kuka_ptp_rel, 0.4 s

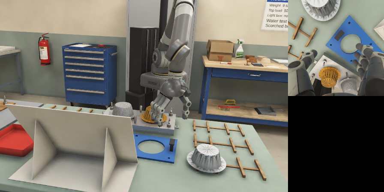R joints 31 28 -27 105 0 58 38, 374 -421 141, -1 -1 -100, -48 -88 1, 119, tips 0 -72 176, 30 69 178, 0 70 178, -30 70 178. Torso joints 780. Base. Camera 824 -1255 549, -55 77 -32, 80 60 4

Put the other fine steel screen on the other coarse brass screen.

PTP_REL {A1 -2.19, A2 10.36, A3 2.10, A4 -14.78, A5 0.82, A6 6.00, A7 4.05}
GRIP(119.1)
